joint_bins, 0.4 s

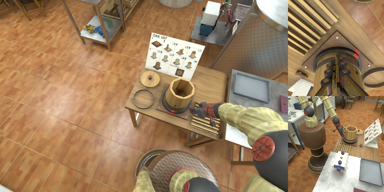R joints -4 -23 80 93 50 24 -100, 459 115 925, 21 33 -92, -84 54 0, 0. Torso joints 293. Base. Camera 28 225 1764, 37 23 -90, 53 -85 0

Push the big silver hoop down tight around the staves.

142 160 116 92 94 167 98 0 128 128 128 128
